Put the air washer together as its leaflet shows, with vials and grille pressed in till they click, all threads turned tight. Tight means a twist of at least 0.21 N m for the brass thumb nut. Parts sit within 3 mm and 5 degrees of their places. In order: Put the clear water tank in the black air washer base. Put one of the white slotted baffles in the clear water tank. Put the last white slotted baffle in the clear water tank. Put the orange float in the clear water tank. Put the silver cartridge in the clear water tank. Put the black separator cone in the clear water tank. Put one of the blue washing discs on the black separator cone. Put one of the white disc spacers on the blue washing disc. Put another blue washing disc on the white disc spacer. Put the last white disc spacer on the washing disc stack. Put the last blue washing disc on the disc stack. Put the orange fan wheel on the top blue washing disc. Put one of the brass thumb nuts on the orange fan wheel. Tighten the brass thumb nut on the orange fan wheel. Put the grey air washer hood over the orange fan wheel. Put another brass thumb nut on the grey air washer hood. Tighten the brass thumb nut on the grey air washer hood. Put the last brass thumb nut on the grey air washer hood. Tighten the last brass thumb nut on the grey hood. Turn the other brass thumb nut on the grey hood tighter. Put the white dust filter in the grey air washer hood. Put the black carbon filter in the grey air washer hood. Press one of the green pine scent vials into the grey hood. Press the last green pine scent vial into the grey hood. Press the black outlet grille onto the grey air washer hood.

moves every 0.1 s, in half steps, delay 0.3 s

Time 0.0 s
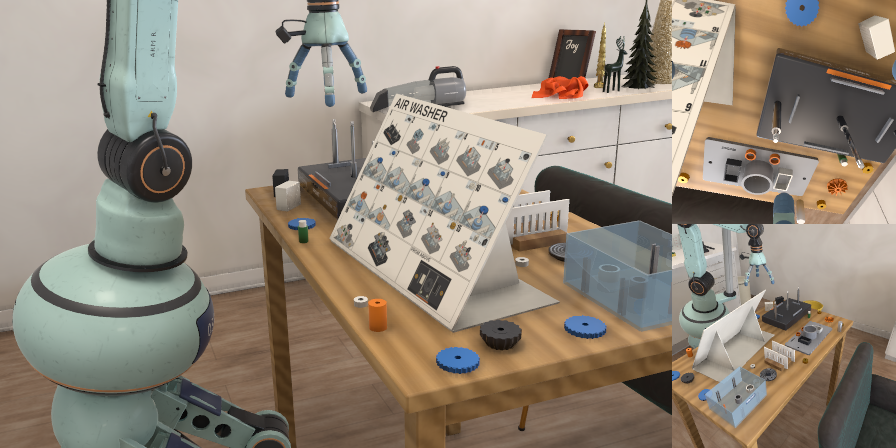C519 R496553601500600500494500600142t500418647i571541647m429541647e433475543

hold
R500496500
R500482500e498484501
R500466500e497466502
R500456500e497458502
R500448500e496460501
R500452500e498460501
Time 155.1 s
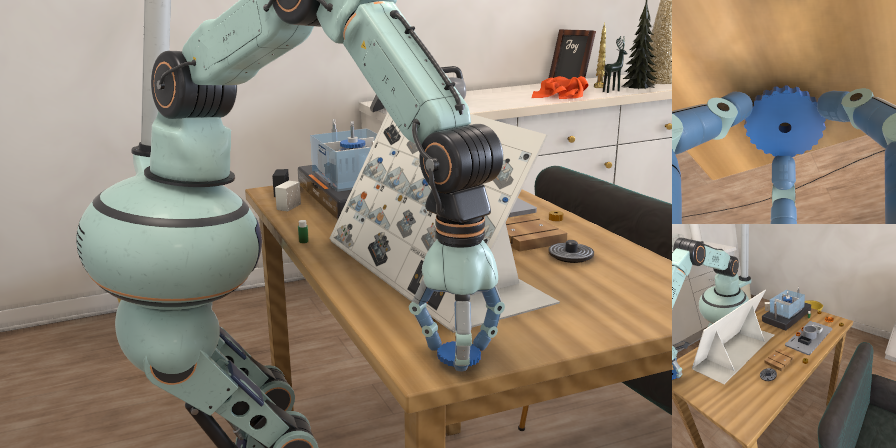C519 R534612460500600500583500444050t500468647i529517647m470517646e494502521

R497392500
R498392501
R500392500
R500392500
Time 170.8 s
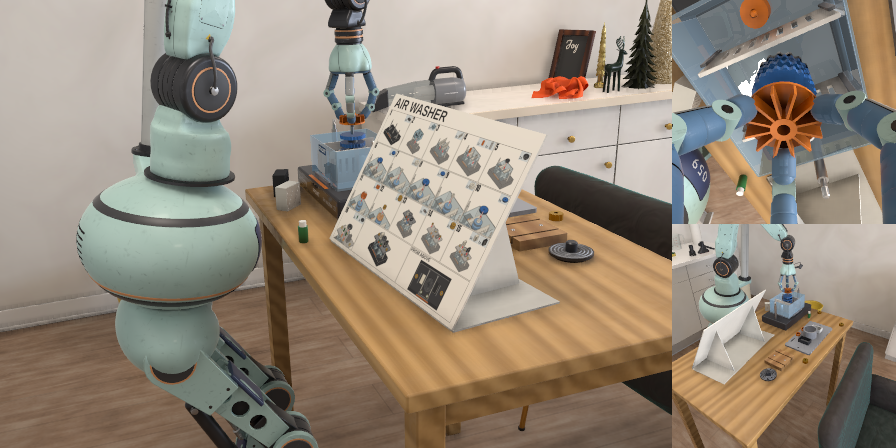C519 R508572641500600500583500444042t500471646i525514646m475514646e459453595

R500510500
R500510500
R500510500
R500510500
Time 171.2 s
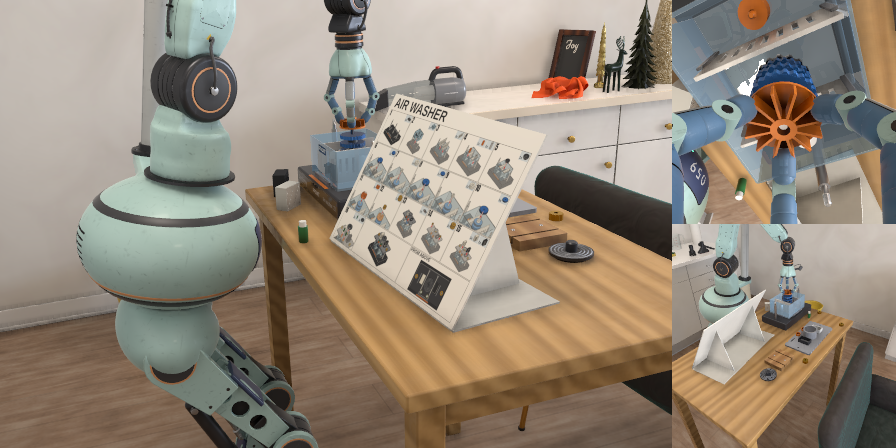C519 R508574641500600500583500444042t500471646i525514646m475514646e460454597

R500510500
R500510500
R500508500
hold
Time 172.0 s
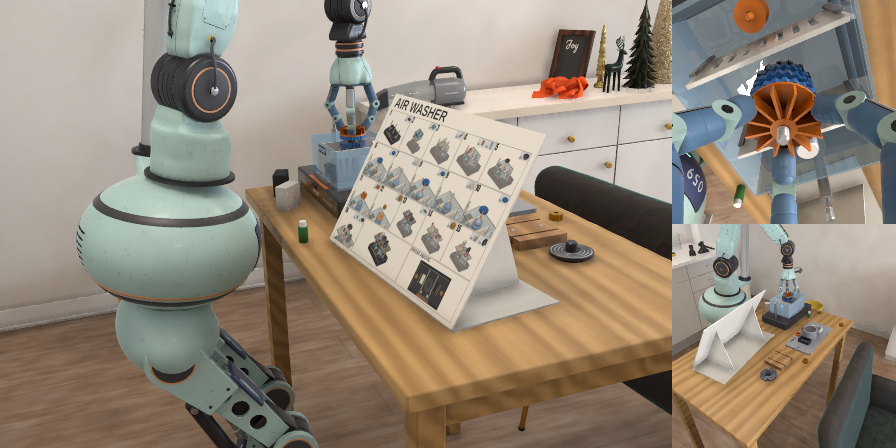C519 R508578641500600500583500444042t500471646i525514646m475514646e462455598

Rt500490501i509505501m491505501
Rt500489500i509505500m491505500
Rt500493500i506504500m493504500
Ri503502500
hold
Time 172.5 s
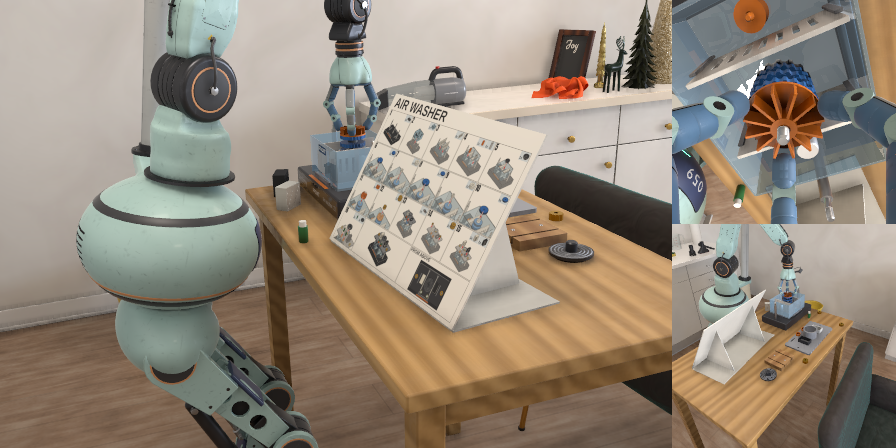C519 R508578641500600500583500444055t500464647i531518646m469518647e462455598

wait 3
R500492500
R500480500
R504464505502490499500
R510446513500472500500
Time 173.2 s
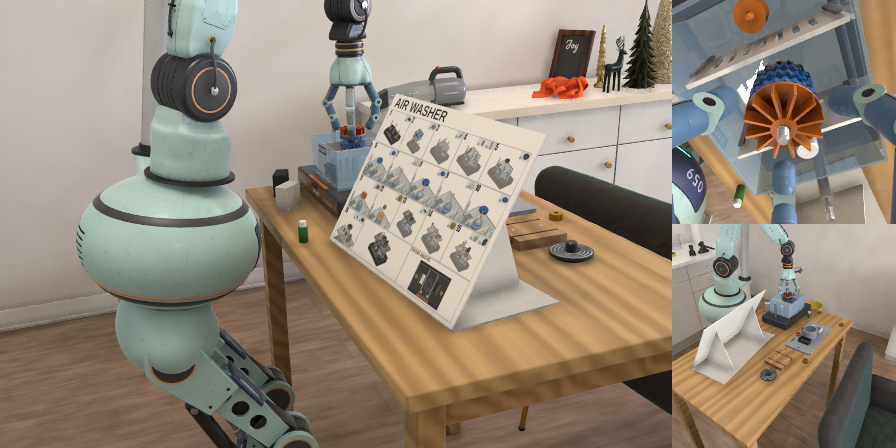C519 R508578641500600500583500444066t500459646i535520646m464521647e462455598

R526456535500452500500
R550488565500434500500
R563514585498424501500
R566522593498420501500
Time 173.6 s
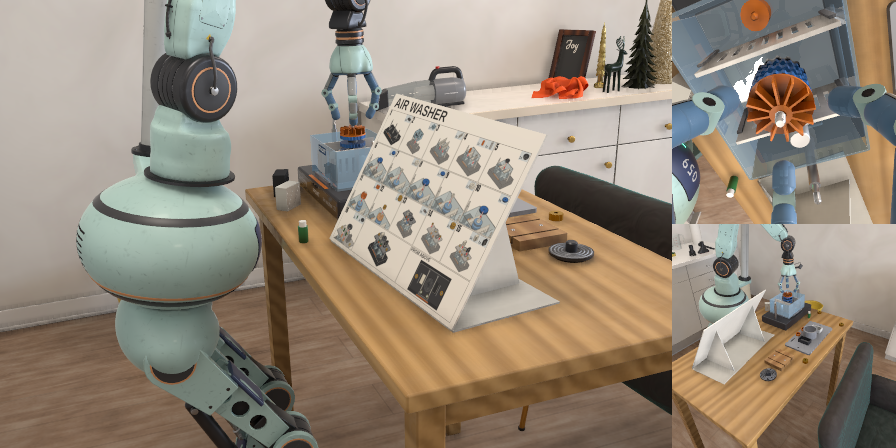C519 R509570643501600500588500452066t500459646i535520646m464521647e459453596

R559522593500420500500
R553524595502418499500
R541530596502418499500
R528540599502414499500
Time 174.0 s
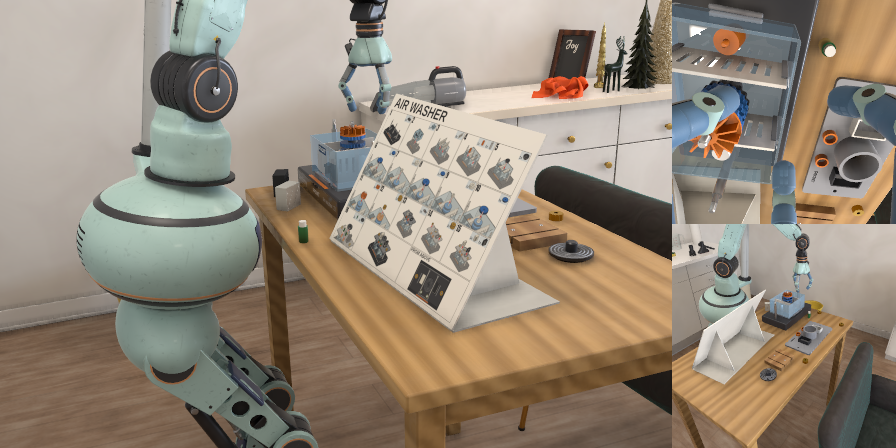C519 R521571659499600499600501504066t500459646i535520646m464521647e470460607

R512558583502414499500
R504582559502412499500
R502596536502416499500
R500598520502422499500
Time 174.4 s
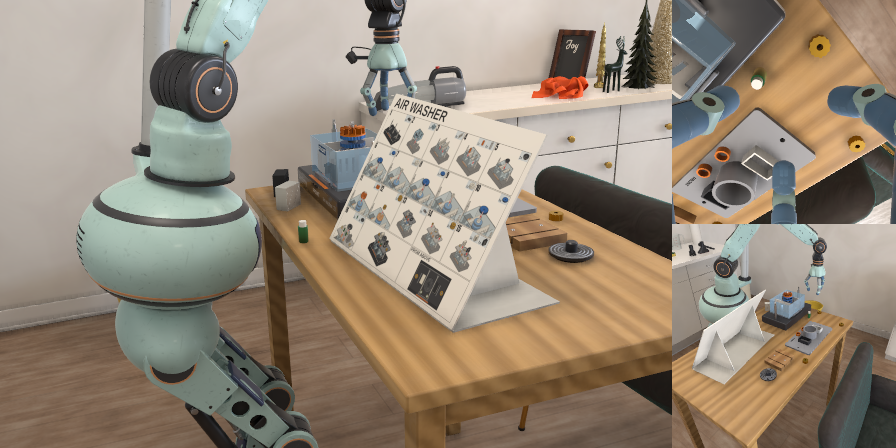C519 R530577680499600499579501562066t500459646i535520646m464521647e480472623

R499582508502438499500
R498556501502460499500
R499530498502478499500
R500510500
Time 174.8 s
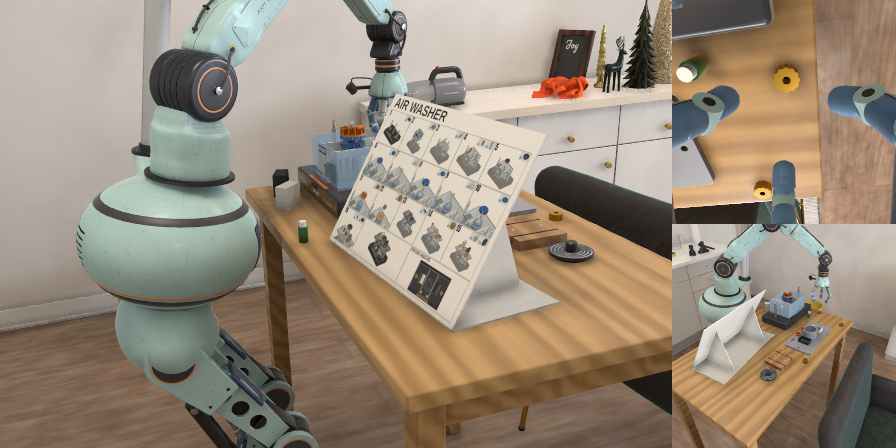C519 R531596689500600499527501596066t500459646i535520646m464521647e486484634

hold
R500500500
hold
R500506500t500512500i490494500m510494500
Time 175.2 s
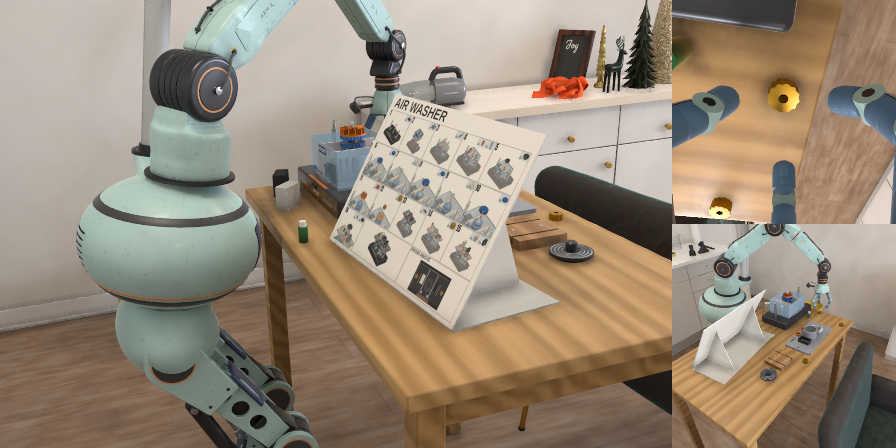C519 R531604689500600500507500600066t500459646i535520646m464521647e488487636

R500516500
R500530500t500511500i490494500m510494500
R499540498t500503499i496498499m505497499
R502538499t500502500i498499500m503498500
R500532500t500503499i497498499m504498499
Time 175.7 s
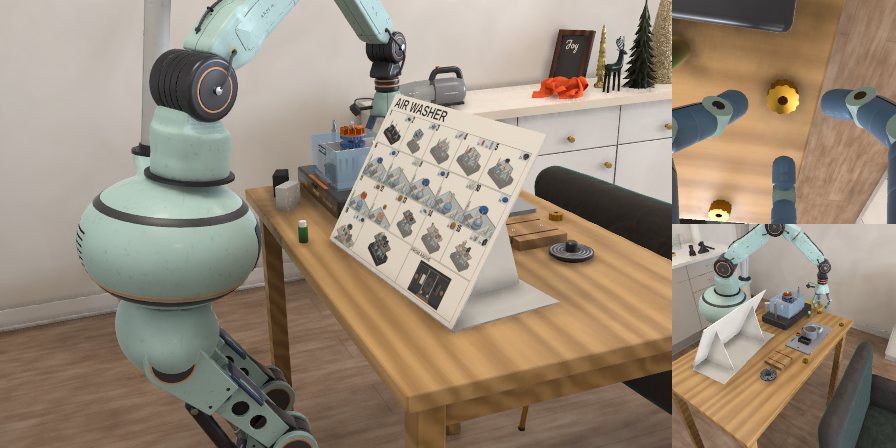C519 R531606689500600500508500600050t500468647i529517647m470517647e488488636

R500520500t500501500i499500500m501500500
R499510498t500502500i496498499m504498499
Rt500499501i501500501m499500501
R500500500
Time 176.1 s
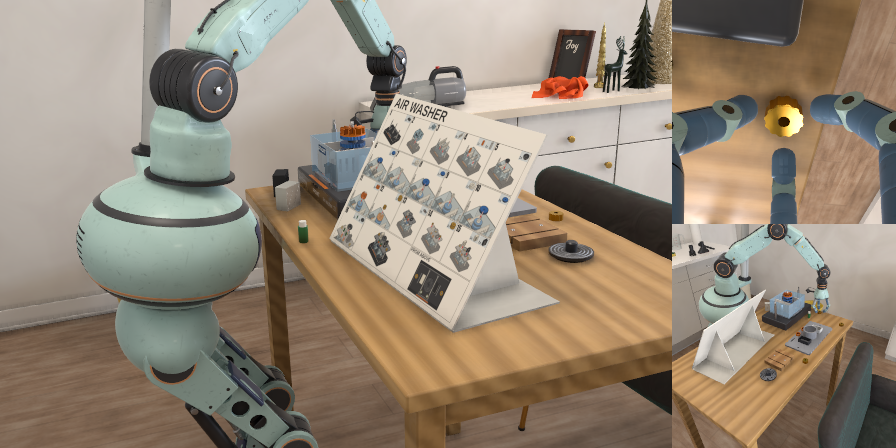C519 R531614689500600500508500600038t500473646i523514646m477513646e491493639

hold
Rt500505500i496498500m505498500
hold
Rt500505500i495498500m505497500
Rt500505500i496498500m505497500
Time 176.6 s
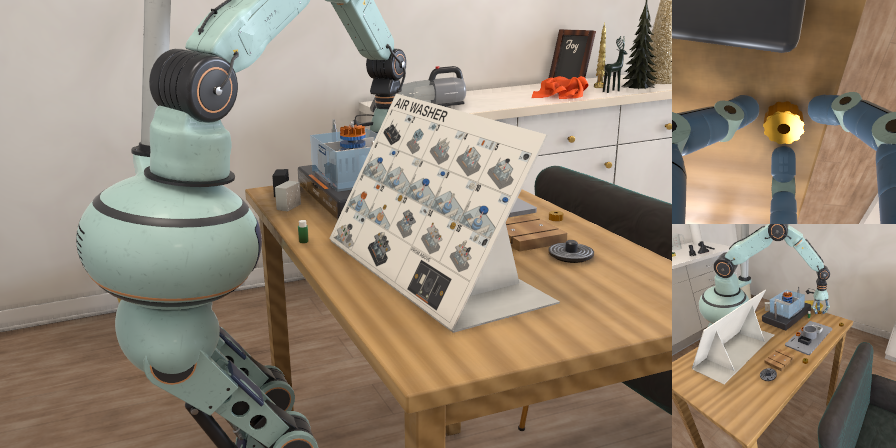C519 R531615689500600500508500600038t500472647i524513647m477513647e491493639

Rt500505500i496497500m505497500
Rt500503500i496497500m501499500
Rt500502499i498499499m503498498
Rt500505497i493496496m508495496
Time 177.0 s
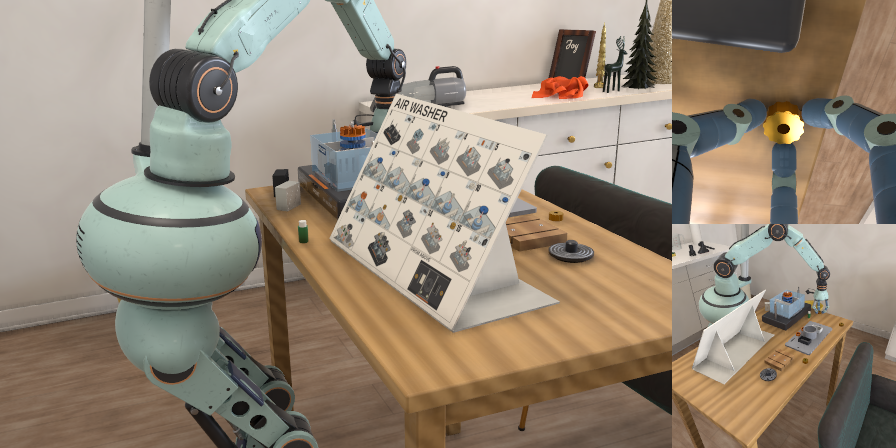C519 R531615689500600500508500600027t500478647i519511647m482511647e491493639

hold
Ri494497497m507496497
R500492500500498500500i495497498
R500480500500496500500
R499458498500482500500
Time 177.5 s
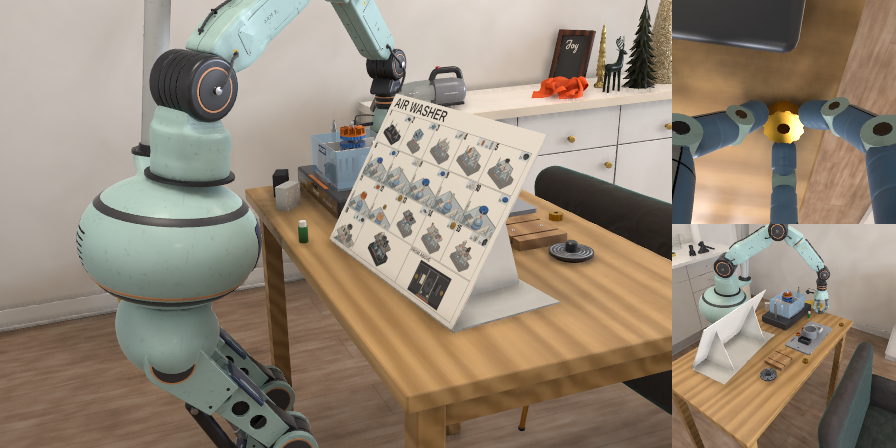C519 R531615689500600500508500600024t500480646i517510646m483510647e491493639

R500432497500460500500
R500412487500442500500
R500402473498428501500
R500404453498420501500t500506498i493496497m508495496
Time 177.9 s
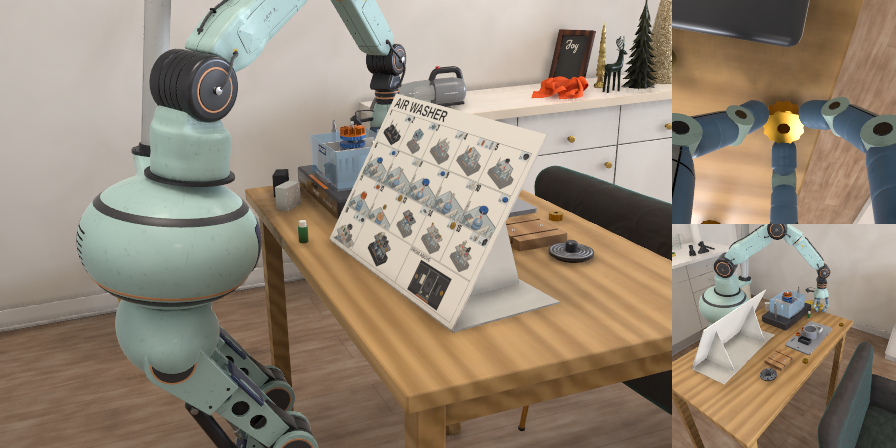C519 R531611689500600500502500600024t500480646i517510646m483510647e489490638

R498416434500422500500t500507498
R490424423500422500500i492495496m509494496
R476432418498420501500
R464440417498420501500
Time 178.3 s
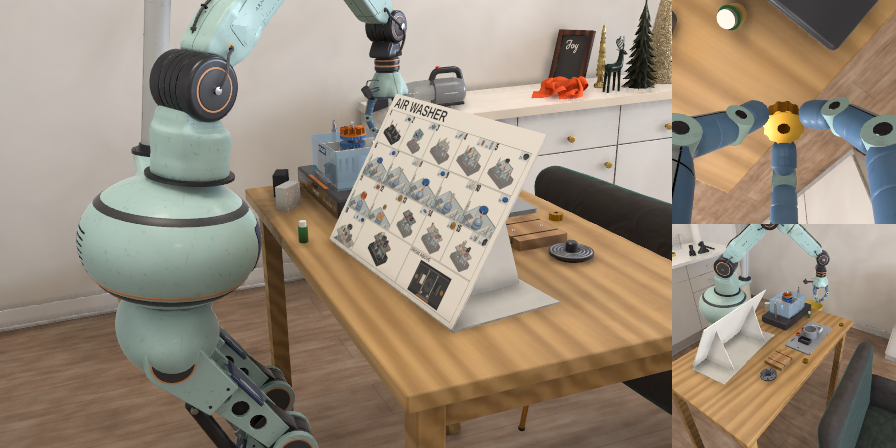C519 R531591683500600500453500588024t500480646i517510646m483510647e484478629

R454446417500422500500t500507497
R448450419500424500500
R442454421498426501500
R441458424498426501500
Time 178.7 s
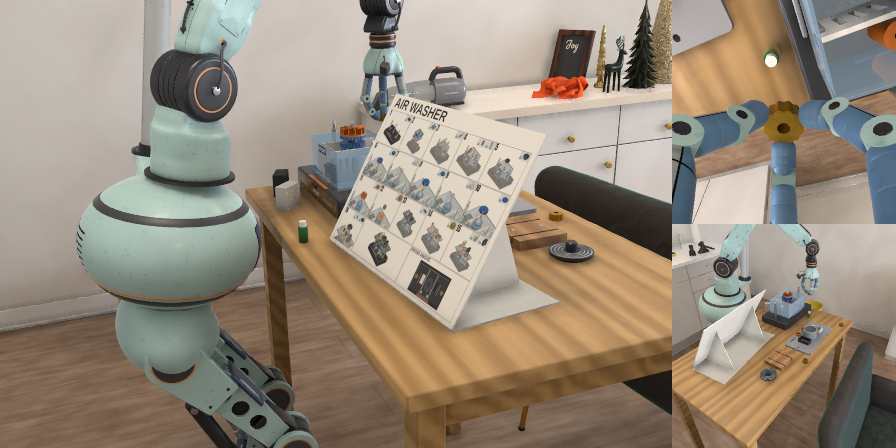C519 R526576666500600501411499546023t500480647i517510646m483509647e475464613

R445466429498428501500
R458482447497442500500
R477502472498460501500
R493510490498478501500t500506497i494496497m508496496
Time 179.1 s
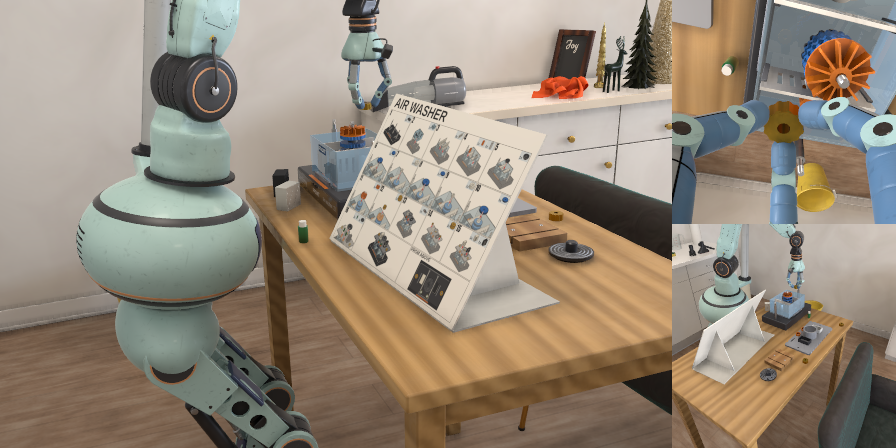C519 R514566649500600502400500492023t500480647i517510646m483509647e462454598

R499508498t500505498i495497498m507496497
R500502500500498500500m506496497
hold
hold
